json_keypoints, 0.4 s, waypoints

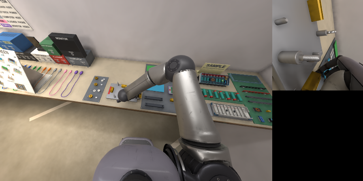R 442 -11 14, -5 -50 -87, 99 -10 0, 23, tips 12 15 104, 13 63 105, 6 37 53, -8 36 47. Base. Head 2 58. Camera 119 2 599, 53 2 -85, 4 -100 0
{"arm": {"points": [447.9, 49.2, 117.9, 420.7, -8.3, 13.9, 463.2, -12.7, 14.0], "thumb": [12.2, 14.8, 104.4], "index": [12.8, 62.8, 105.5], "middle": [5.5, 37.4, 52.5], "ring": [-8.2, 35.7, 47.1]}, "base": [0.0, 0.0, 0.000], "head": [0.043, 1.010]}

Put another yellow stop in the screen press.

{"arm": {"points": [448.2, 51.4, 114.2, 428.4, -6.8, 10.2, 456.1, -9.7, 10.2], "thumb": [12.8, 23.1, 103.4], "index": [13.7, 54.3, 104.3], "middle": [5.5, 37.5, 53.3], "ring": [-8.2, 35.8, 47.0]}}
